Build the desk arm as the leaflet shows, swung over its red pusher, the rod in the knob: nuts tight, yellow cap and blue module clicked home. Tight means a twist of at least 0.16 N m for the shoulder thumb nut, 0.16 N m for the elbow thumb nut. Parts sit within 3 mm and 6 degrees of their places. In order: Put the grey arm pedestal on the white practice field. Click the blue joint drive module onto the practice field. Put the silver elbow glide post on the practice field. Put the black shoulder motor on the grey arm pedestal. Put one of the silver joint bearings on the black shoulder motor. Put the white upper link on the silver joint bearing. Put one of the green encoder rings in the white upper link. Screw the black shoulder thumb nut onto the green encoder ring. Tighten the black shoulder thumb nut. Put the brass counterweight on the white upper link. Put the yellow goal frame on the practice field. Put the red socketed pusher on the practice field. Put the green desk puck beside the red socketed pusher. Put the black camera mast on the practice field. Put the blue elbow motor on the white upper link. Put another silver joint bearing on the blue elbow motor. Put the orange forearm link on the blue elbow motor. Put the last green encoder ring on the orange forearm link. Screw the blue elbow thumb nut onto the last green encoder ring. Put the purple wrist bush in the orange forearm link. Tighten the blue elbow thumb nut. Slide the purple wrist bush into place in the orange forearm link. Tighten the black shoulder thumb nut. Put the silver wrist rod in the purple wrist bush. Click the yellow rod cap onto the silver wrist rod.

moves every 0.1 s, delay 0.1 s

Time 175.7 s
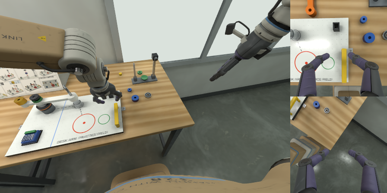C549 R570560327479595522572500570052t500466646i500534646e623501276 L455598334492595531597501524050t500534646i500467647e424508279 E487549

L446491540505495501500
L441493537506495501500
L438496530506495502500e480514501
L435497525506495502500e477516500
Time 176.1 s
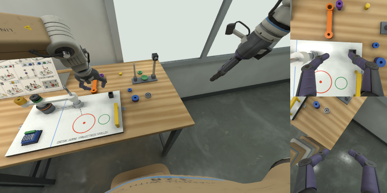C549 R570560327479595522572500570052t500466646i500534646e623501275 L436595350489593536595500530050t500534646i500467647e419510279 E487549

L433498518506495502500e474516498
L432498511506495502500e473514496
L432499505505495502500e471516493
L432500499505495503500
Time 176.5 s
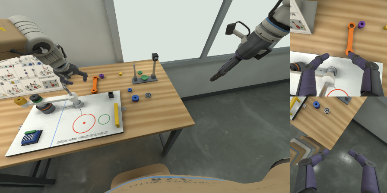C549 R570560327479595522572500570052t500466646i500534646e624501275 L408595359484590541593500537050t500534646i500467647e408516278 E487549

L432501492504496502500
L431500487504496502500e466512483
L441500484503497502500
L455501484503497501500
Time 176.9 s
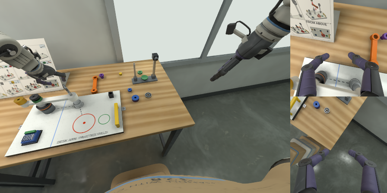C549 R571560327479595522572500570052t500466646i500534646e624501275 L380595358479587545591500542050t500534646i500467647e394521272 E487549

L472500488
hold
L498498497500500501500
hold
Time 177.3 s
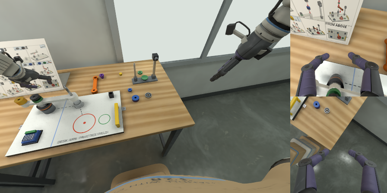C549 R571560327479595522572500570052t500466646i500534646e624502276 L366596354477585547589500545050t500534646i500467647e387522267 E487549

hold
B502501504
B507506515
B514514532
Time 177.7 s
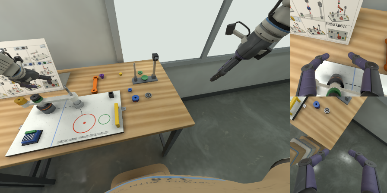C549 R570560327479595522572500570052t500466646i500534646e624502276 L366595354476585547589500545050t500534646i500467647e386522267 E487549

B522521547
B527527559
B530530566
B532532571
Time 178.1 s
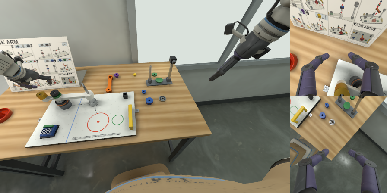C549 R570560327479595521572500570052t500466646i500534646e620501280 L366596354476585547589501545050t500534646i500467647e383522266 E487549

B530530567
B527527560
B522522549
B516516535
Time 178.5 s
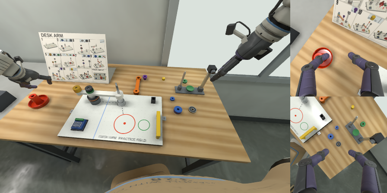C549 R571560326479596521572500570052t500466646i500534646e625501275 L366596353476585547590500545050t500534646i500467647e387522266 E487549

B508508518
hold
hold
hold
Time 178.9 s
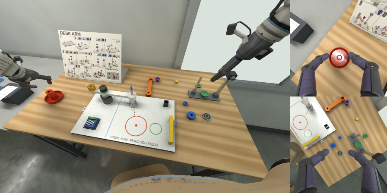C549 R571560326479595521572500570052t500466646i500534646e625502275 L367596353477585547590500545050t500534646i500467647e387522266 E487549

hold
hold
hold
hold
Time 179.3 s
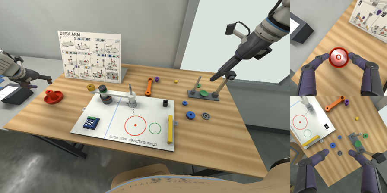C549 R571560327479595521572500570052t500466646i500534646e624501275 L366596354476585547589500545050t500534646i500467647e387522267 E487549

hold
hold
hold
L502510496
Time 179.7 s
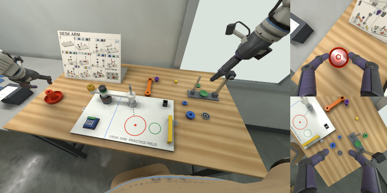C549 R571560327479595522572500570052t500466646i500534646e624502276 L366595354476585547589500545050t500534646i500467647e386522267 E487549

L503521494
L503528494500501499500
L502528496
L501522497
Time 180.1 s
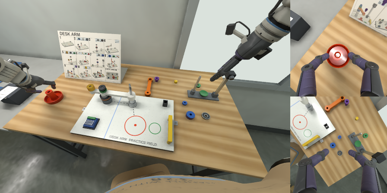C549 R571560327479595522572500570052t500466646i500534646e624502276 L367605352477586547590500544050t500534646i500467647e385526267 E487549

L500515498
L500506499
L500502498
hold
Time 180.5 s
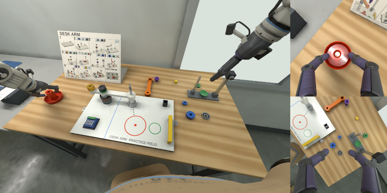C549 R571560327479595522572500570052t500466646i500534646e624502275 L367611352477585547590500544050t500534646i500467647e385530267 E487549

Lt500495500i500505500
hold
Lt500495500i500505500
Lt500495500i500505500
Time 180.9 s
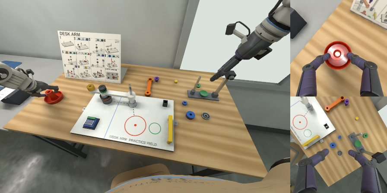C549 R571560327479595522572500570052t500466646i500534646e624502275 L367611352477585547590500544043t500530646i500471647e385530267 E487549

Lt500495500i500505500
Lt500495500i500505500
Lt500495500i500505500
Lt500495500i500505500
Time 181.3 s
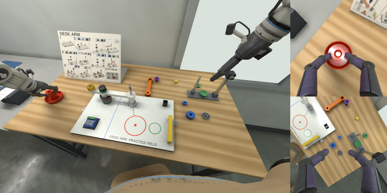C549 R571560327479595522572500570052t500466646i500534646e624502276 L367611352477585547590500544032t500524646i500476647e385530267 E487549

Lt500499500i500502500
Lt500494498i500510497
Lt500489496i500518494
Lt500485494i500523491
hold
L501496499t500484494i500523491
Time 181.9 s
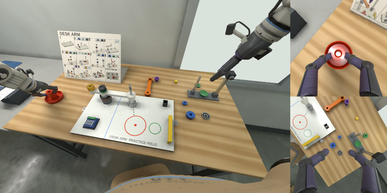C549 R571560327479595522572500570052t500466646i500534646e624502275 L367611352477585547590500544027t500522646i500478646e385530267 E487549

L502487498t500484494i500524491
L505477495500502500500
L515471486500504500500t500483494
L528470477500506500500
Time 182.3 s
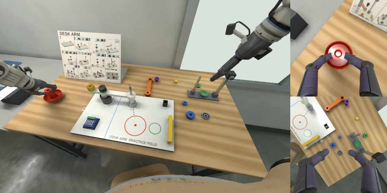C549 R571560327479595521572500570052t500466646i500534646e624502275 L369605351478585547591500542027t500521646i500478646e382524264 E487549

L539474470500509500500
L548480466500511500500
L553486465500512500500
L554490467499512500500
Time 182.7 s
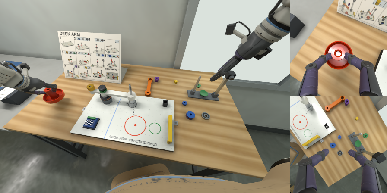C549 R571560327479595521572500570052t500466646i500534646e624502276 L384596340483585550595500532027t500521646i500478646e377518256 E487549

L557492469499514499500
L557495470499514499500
L558496472499514499500
L559498474499515500500
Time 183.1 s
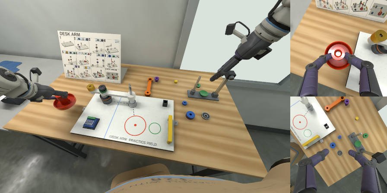C549 R570560327479595521572500570052t500466646i500534646e624501276 L407593327493585553599500513027t500521646i500478646e376515254 E487549

L559500475499515500500
L561501476499515499500
L561502478499515499500
L561503480499515500500e535491527
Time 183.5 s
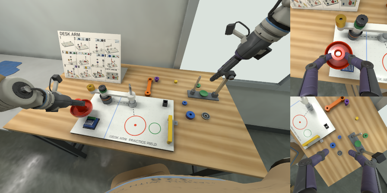C549 R570560327479595521572500570052t500466646i500534646e624501276 L431593317504585553600500493027t500521646i500478646e384511261 E487549

L562503482499514500500e541491528
L562504484500513499500e545496527
L562506486500513499500e547502526
L560507488500512500500e548504523
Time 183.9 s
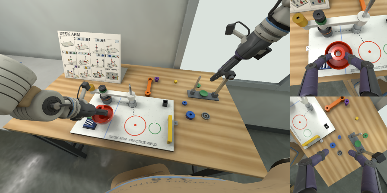C549 R570560327479595522572500570052t500466646i500534646e624501276 L457595310514585550596500473027t500521646i500478646e401508272 E487549

L560510490500511500500e551507520
L555512492500510499500e546511515
L543513495500507499500
L528512497500505499500
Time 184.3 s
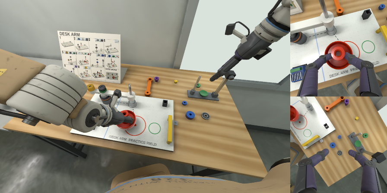C549 R570560327479595522572500570052t500466646i500534646e623501276 L482599305522585547591500458027t500521646i500478646e423510280 E487549

L513507498
hold
hold
hold
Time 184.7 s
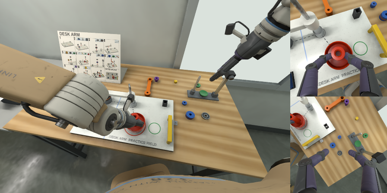C549 R570560327479595522572500570052t500466646i500534646e623501276 L490603305524585546589500454027t500521646i500478646e429514282 E487549

hold
hold
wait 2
L498503498
L497507497
